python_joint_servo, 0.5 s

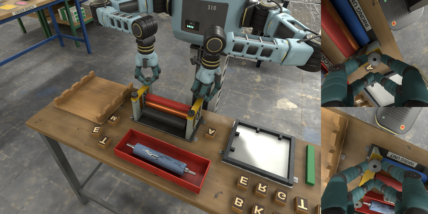R joints 87 40 -83 113 -91 95 139, 418 -107 963, 0 0 -100, -41 91 0, 19, tips 18 -17 131, 19 18 131, -19 5 127, -19 -6 127. L joints 84 45 -81 118 -91 97 -136, 405 132 962, -1 0 -100, -88 47 1, 19, tips 19 17 131, 19 -18 131, -19 -6 127, -19 5 126. Torso joints 678. Base. Camera 1025 273 1469, -65 -35 -67, -46 89 -1
right.servo_j([1.510, 0.691, -1.450, 1.971, -1.584, 1.663, 2.426])
right.gripper.move(0.019)
right.move_thumb(0.018, -0.017, 0.131)
right.move_index(0.019, 0.018, 0.131)
right.move_middle(-0.019, 0.005, 0.127)
right.move_ring(-0.019, -0.006, 0.127)
left.servo_j([1.472, 0.787, -1.410, 2.053, -1.587, 1.688, -2.371])
left.gripper.move(0.019)
left.move_thumb(0.019, 0.017, 0.131)
left.move_index(0.019, -0.018, 0.131)
left.move_middle(-0.019, -0.006, 0.127)
left.move_ring(-0.019, 0.005, 0.126)
torso.move(0.678)
base.move(0.000, 0.000, 0.000)

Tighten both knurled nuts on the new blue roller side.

right.servo_j([1.505, 0.706, -1.443, 1.972, -1.586, 1.668, 2.728])
right.gripper.move(0.004)
right.move_thumb(0.019, 0.000, 0.124)
right.move_index(0.019, -0.006, 0.120)
right.move_middle(-0.019, -0.005, 0.121)
right.move_ring(-0.019, 0.004, 0.121)
left.servo_j([1.474, 0.764, -1.411, 2.026, -1.592, 1.689, -2.692])
left.gripper.move(0.005)
left.move_thumb(0.019, 0.000, 0.124)
left.move_index(0.019, 0.007, 0.120)
left.move_middle(-0.019, 0.006, 0.121)
left.move_ring(-0.019, -0.006, 0.120)
